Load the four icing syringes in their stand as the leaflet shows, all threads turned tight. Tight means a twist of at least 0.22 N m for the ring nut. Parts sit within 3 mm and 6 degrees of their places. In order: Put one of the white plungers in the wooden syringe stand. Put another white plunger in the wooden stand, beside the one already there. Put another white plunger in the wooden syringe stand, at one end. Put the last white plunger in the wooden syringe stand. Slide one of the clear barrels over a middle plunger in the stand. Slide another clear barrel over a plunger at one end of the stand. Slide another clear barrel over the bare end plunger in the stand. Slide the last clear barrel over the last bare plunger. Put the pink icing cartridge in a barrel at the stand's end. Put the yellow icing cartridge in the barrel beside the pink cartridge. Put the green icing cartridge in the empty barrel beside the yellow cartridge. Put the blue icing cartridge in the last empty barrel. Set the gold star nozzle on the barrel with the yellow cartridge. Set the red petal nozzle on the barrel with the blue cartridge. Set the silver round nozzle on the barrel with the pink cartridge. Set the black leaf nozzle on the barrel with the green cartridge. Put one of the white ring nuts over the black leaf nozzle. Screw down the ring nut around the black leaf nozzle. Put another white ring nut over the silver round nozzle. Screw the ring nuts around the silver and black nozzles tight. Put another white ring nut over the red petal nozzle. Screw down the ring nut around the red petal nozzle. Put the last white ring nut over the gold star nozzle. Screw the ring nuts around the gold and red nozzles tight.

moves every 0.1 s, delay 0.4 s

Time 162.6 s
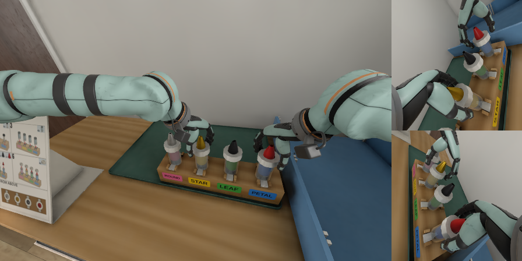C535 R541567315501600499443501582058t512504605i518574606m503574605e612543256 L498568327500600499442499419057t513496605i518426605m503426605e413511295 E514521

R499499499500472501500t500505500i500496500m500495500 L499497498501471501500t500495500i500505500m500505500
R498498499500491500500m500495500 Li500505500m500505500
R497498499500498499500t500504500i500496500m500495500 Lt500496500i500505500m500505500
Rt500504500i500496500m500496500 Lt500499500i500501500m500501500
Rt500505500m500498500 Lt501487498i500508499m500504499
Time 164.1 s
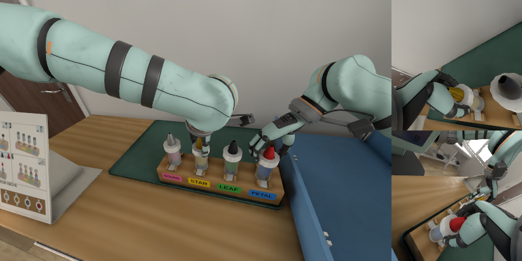C535 R541567315500600500401500511043t512512605i518568605m503567605e607551262 L498567327500600500521500402043t513488604i518432605m503433605e430499292 E514521

R500499498500539500500t502507500 L499499500500546499500t499490499i500507499m500502500
R500499498500539500500t502510499i499494499m500497499 L499499500500547499500t499487498i500509499m501504499
R500499498500539500500t502513498i499492499m500496499 L499500501500546499500
R499499498500539500500m500495499 L500500501499546500500
R499499498500539500500e483479512 L500499500499546500500t499489498i499508499
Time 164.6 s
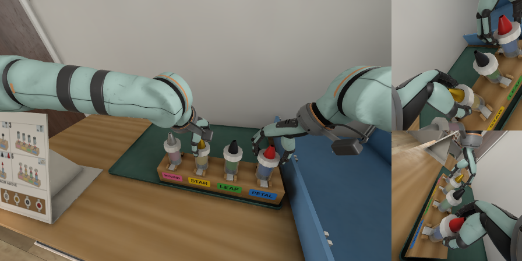C535 R541567315500600500434500575045t512510605i518568605m503567605e613542255 L498567327499600500440500420044t513490605i518432606m503433605e410514295 E514521

R499499499500538500500t502510499i499493499m500496499 L500500500499546499500t499490499i499507499m500503499
R499498499500527500500t501505500i500497500m500498500 L500500500499533499500t500496500i500503500m500501500
R499498499t500500501i500501500m500501500 L500499499t500501500i501500500m500500501
R499499499500488499500t500499500m500502500 L501499498500489500500t500501500i500499500m500499500
R499499498500467500500t500501500m500501500 L501500497500467501500e491482489
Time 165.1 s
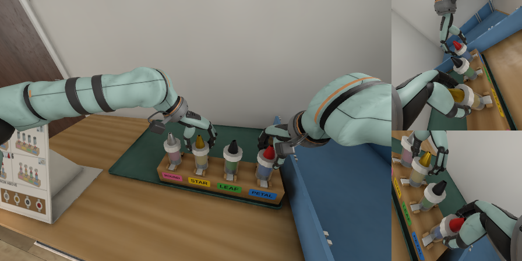C535 R541568315499600500509500600044t512511604i518568605m503566605e606529259 L498567328500600500400500503044t513489604i518432605m504434605e408528301 E514521

R500499498500452500500t500500499i500501500m500501500 L500499497500452501500t500501500i500499500m500499499
R501498499500445500500t500498500i500503500m500502500 L501497496500445500500t500502500i500498500m500497500
R501498500501459501500t500496500i500504500m500504500 L501497497501460499500t500504500i500496500m500496500
R501498500501482502500 L500497499501483499500t500503500i500497500
Rt500498500i500501500 Lm500498500
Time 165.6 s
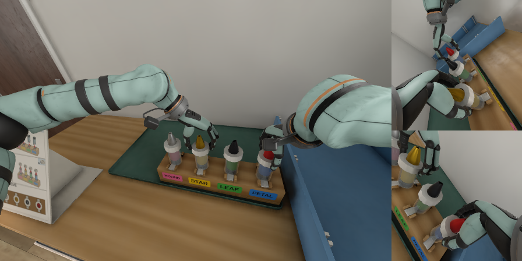C535 R541568315500600499486501599047t513509605i518569605m503568605e611536256 L498568328499600500402499481047t513491604i518431605m504432605e407522297 E514521

L499499499500499500500
Lt500499500i499500500m500499500
Rm501500500
hold
Rt500501500
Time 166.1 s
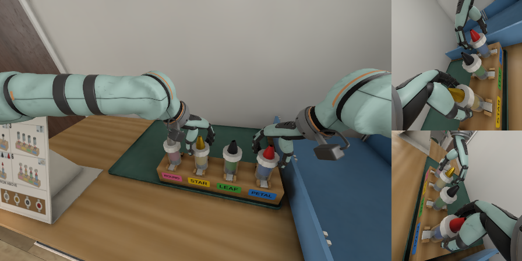C535 R541567315500600500442499581054t513506605i518573605m503572605e613542255 L498567327500600500421500439054t513494604i518427605m504428605e408517295 E514521

hold
R500499499 L500499499
hold
R500499499
hold
hold
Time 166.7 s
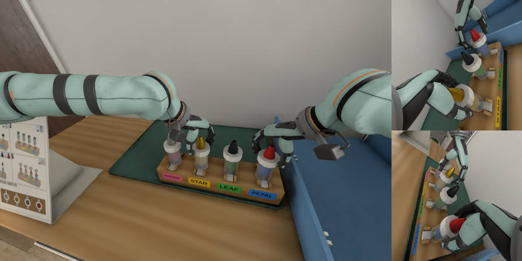C535 R541568315499600500442500581054t513506605i518573605m504572605e613542255 L498567327500600500421500439054t513494604i518427605m504428605e408517295 E514521

Rt500504500i500496500m500496500 L500499498t500496500i500504500m500504500
R499498498t500509500i500490500m500491500 Lt500490500i500509500m500509500
Rt500512500i500488500m500488500 L500498498t500488500i500512500m500512500
R500498498500504499500t500503500i500498500m500499500 L500498498500504500500t500497500i500501500m499500500
R500498499500523499500t501517498i499491499m500498499 L500498499500522500500t501483498i500508499m500502499
R499498500500541500500t503532492i499483496m500494497 L500498500500540500500t502469492i500517497m500506498
R499498501500543500500t504538488i499477494m500489497 L499498501500543500500t503463488i499524494m501511497
R500498501500537500500i499476494 L499499501500537499500
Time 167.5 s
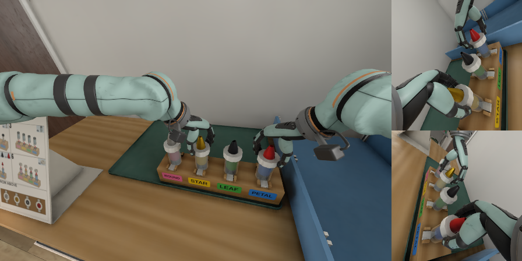C535 R541568315500600500443500582045t512509605i518567606m504566606e613542255 L498568327500600500420500439044t513490605i518433606m503434606e408517295 E514521

R500498501500531500500t505537487i499473493m500485496 L500499500500531499500t502463487i499528493m501515496
R500499499500527500500t506537487 L501499499500527500500t501464487
R500499499500524500500t508537487 L501500498500524500500t499464487
R500499499500520499500 L501500498500521500500m501513497e514506508
R500499499500515499500t513538487i498475493 L500499498500516500500t495463487
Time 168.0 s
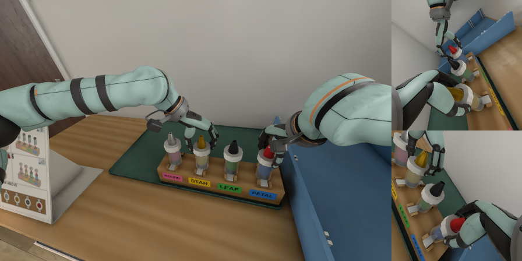C535 R541567316500600500505500600042t510513604i518567605m504567605e606528259 L498567328500600500400500500042t516486605i517431605m503433605e409528301 E514521

R500499498501511500500t512530493i498481496m500488498 L500499498500511500500t495472492i501522496m501509498
R500499498500507500500t506511499i499494499m500496499 Lt496490499i501507500m501503500
Rt502500500i500501500m499500500 Lt498501500i501500500m501499500
Rt501499500i500502500m499501500 L500499498t497501500i501499500m501498500
Rt501499500i500502500m500501500 Lt497502500i500498500m500497500
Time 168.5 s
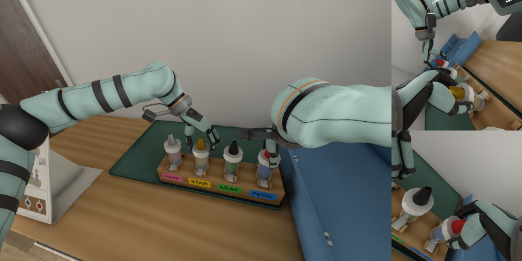C535 R541568316500600501541500591042t503512604i519565605m504568605e599521261 L499568328501600500407501538040t522487605i516432605m502436605e414531304 E514521

Rt501498500i500503500m500502500 L500499499500501501500t498502500i500498500m500497500
Rt502494500i500506500m500505500 Lt497506500i500494500m500494500
Rt506490500i499509500m500509500 Lt495509500i501493500m501491500
Rt506494501i499506500m500506500 Lt494506500i501495500m501494500
Rt506499501i499501500m500501500 Lt495502500i501500500m501498500
